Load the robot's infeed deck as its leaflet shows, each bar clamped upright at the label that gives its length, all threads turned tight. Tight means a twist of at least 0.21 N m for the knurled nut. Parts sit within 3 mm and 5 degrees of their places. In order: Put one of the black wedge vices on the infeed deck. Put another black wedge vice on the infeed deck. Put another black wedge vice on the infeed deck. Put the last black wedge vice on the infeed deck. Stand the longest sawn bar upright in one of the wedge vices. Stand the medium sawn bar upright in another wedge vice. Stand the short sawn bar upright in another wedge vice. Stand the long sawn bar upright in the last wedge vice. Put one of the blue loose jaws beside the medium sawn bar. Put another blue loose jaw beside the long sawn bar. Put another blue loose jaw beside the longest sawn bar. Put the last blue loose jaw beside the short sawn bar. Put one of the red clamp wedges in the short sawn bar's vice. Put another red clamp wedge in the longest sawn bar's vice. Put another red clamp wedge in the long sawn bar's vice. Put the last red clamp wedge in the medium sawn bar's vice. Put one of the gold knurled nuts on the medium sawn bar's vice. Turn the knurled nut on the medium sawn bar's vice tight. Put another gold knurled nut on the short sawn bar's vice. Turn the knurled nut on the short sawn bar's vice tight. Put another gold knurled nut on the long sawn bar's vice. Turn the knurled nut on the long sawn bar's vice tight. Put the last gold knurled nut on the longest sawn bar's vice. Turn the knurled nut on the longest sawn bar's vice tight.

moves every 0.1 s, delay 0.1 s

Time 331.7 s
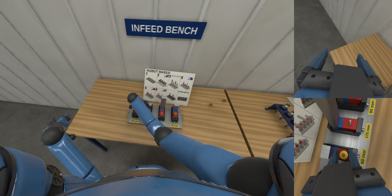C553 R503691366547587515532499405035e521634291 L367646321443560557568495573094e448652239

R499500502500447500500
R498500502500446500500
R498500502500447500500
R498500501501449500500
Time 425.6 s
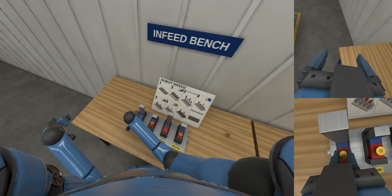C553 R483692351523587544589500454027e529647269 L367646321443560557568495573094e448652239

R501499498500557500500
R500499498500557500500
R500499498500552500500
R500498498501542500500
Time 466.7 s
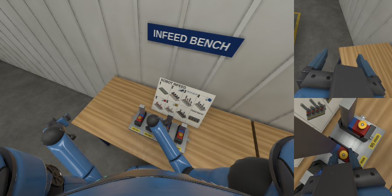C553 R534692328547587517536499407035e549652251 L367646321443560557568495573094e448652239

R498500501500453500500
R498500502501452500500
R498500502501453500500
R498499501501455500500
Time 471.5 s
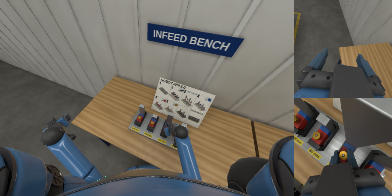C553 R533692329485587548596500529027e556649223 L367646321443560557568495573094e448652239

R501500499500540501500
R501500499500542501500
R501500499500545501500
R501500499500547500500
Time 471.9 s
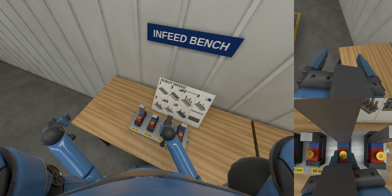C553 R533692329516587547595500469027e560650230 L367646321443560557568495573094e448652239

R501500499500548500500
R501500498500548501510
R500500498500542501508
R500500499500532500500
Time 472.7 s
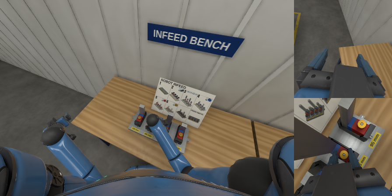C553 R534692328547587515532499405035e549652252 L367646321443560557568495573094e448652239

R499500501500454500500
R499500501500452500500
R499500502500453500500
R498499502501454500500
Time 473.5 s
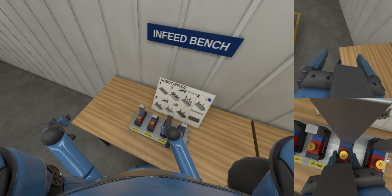C553 R533692329496587549600500507035e559649225 L367646321443560557568495573094e448652239

R498500499501460500500
R498500500500463500465
R499500500500470500500
R499500499500479500500
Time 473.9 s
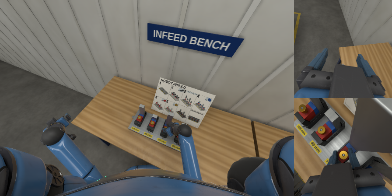C553 R532692329469587539580500561035e552650226 L367646321443560557568495573094e448652239

R500500499
hold
hold
hold
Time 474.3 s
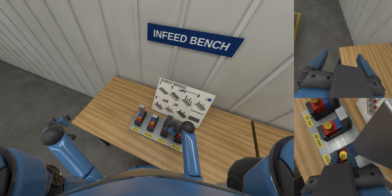C553 R532692328462586533567501574027e551651230 L367646321443560557568495573094e448652239

hold
R501500500500510500500
R501500500500521500500
R501500500500531499500
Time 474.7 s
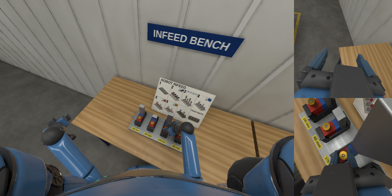C553 R532692329466586537575501567027e551650228 L367646321443560557568495573094e448652239

R502500500499537500500
R502500500499539501500
R502500500500539501500
R501500500500539500500
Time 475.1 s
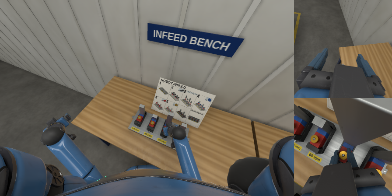C553 R533692329492587549598500517027e557649223 L367646321443560557568495573094e448652239

R501500499500540500500
R501500499500542501500
R501500499500545501500
R501500498500548501500
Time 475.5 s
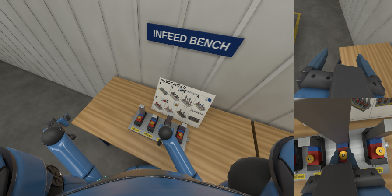C553 R534692329522587545590500456027e560651231 L367646321443560557568495573094e448652239

R501500498500548501500
R500500498500547501510
R499500498500539500508
R499500499500527500500
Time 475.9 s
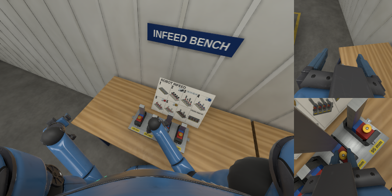C553 R535692328546586520539500408027e551652248 L367646321443560557568495573094e448652239

R499500500500505501500
R499500500500483501500
R500500501500464501500
R500500501500452501500
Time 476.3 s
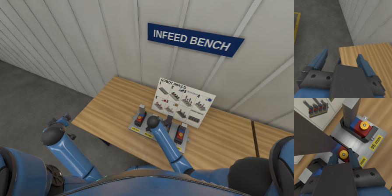C553 R534692328545587521543500410035e550652250 L367646321443560557568495573094e449652239

R499499501500447500500
R498499502501447500500
R497500502501451500500
R497500501500456500500
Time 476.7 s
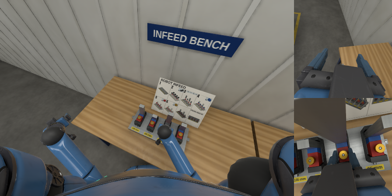C553 R533692329516587547594500467035e559651233 L367646321443560557568495573094e448652239

R498500500500458500500
R498499500501460500500
R498499500501461500500
R498500499500464500465
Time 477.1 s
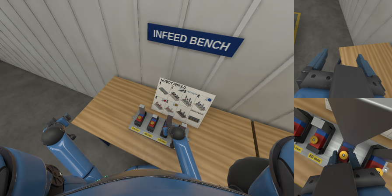C553 R532692329486587548596500528035e557649223 L367646321443560557568495573094e448652239

R499500499500469500500
hold
R500500500500506500500
R501500501500525500500
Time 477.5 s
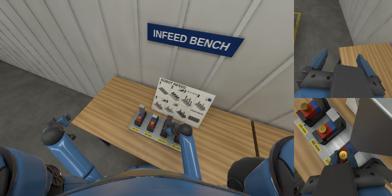C553 R532692328471587540582501558027e552650226 L367646321443560557568495573094e448652239

R501500501500534500500
R501501501500537500500
R501501500500539500500
R501501500499540500500
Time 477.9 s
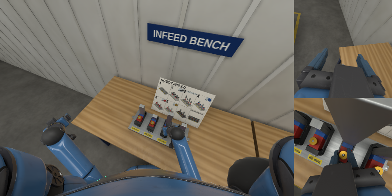C553 R533692329495587550600500510027e558649224 L367646321443560557568495573094e448652240

R501501500499541501500
R501501499500545501500
R501501499500551500500
R501501499500553500500
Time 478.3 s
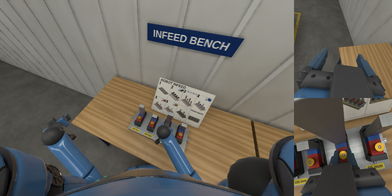C553 R534692329527587542584500446027e559651234 L367646321443560557568495573094e448652239

R501501498500552501510
R500500498500543501508
R500500499500529500500
R499500500500505500500
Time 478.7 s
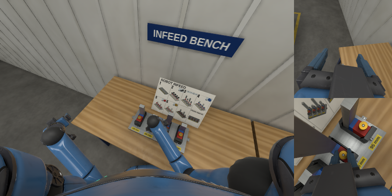C553 R535692328548587514530499405027e549652251 L367646321443560557568495573094e448652239

R499500501500482501500
R499500501500463501500
R499500501501451501500
R499500501501447500500
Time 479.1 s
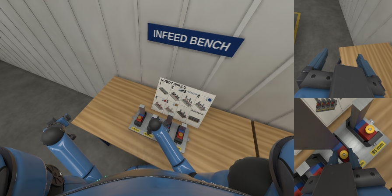C553 R534692328539587529561499421035e552652246 L367646321443560557568495573094e448652239

R499499501500447500500
R498499502500451500500
R497500501501456500500
R497500500501459500500
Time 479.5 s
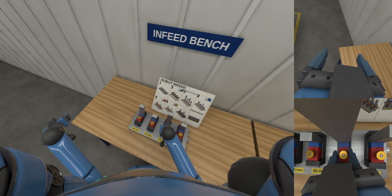C553 R533692329507587549599500485035e560650229 L367646321443560557568495573094e448652239

R498500500500460500500
R498500500500461500465
R499500500501465500500
R499500499501469500500
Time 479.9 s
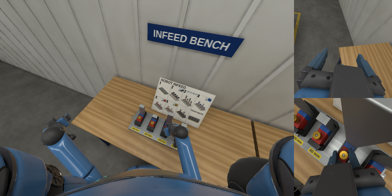C553 R532692329479587545590500543035e555649224 L367646321443560557568495573094e448652239

R499500500500486500500
R500500500499509500500
R501500500500526500500
R501500500500534500500
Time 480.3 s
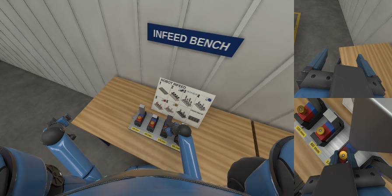C553 R532692329475587543587501549027e553650225 L367646321443560557568495573094e448652239

R502500500499538500500
R502500500499539500500
R501500499500539500500
R501500499500541500500
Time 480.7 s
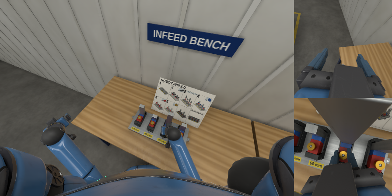C553 R533692329504587549600500493027e559649225 L367646321443560557568495573094e448652239

R501500499500546501500
R501500498500551501500
R501500498500554500500
R500500498500552500510
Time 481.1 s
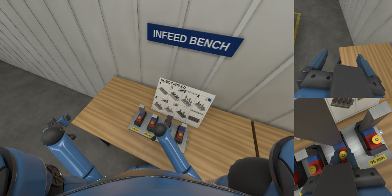C553 R534692329536587535570500429027e556652239 L367646321443560557568495573094e448652239

R499500498500541500508
R499500499500526501500
R499500500500502501500
R498500501500480501500
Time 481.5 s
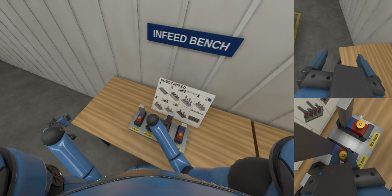C553 R535692328548587513527499404032e548652253 L367646321443560557568495573094e448652239

R499500501500462501500
R499500502501451501500
R499500501501447500500
R498500501501447500500
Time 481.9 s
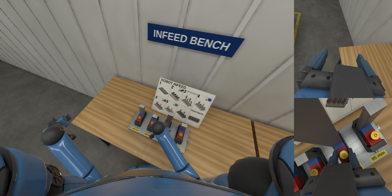C553 R534692329532587538577500436035e555652241 L367646321443560557568495573094e448652239

R498499501501452500500
R498499501501457500500
R497500501500460500500
R497500500500461500500
